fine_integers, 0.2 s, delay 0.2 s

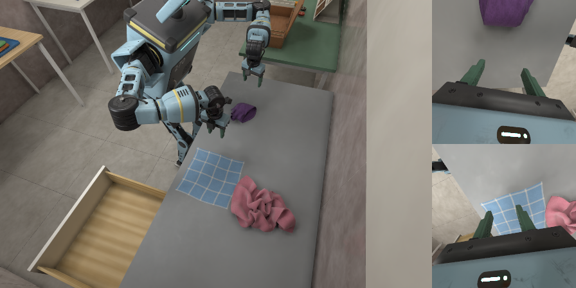R 453 -307 981, 1 0 -100, 100 0 1, 50. L 453 105 953, 1 9 -100, -99 15 0, 79. Base. Camera 772 -844 1792, -30 49 -82, 88 47 -4
45272,-30685,98078,22241,22146,124,4986,45348,10507,95334,-20025,23349,899,7872,0,0,0

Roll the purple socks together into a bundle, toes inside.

45277,-30685,98106,22241,22146,145,4986,45332,799,93904,-18814,23796,1216,8972,-1,12,-1
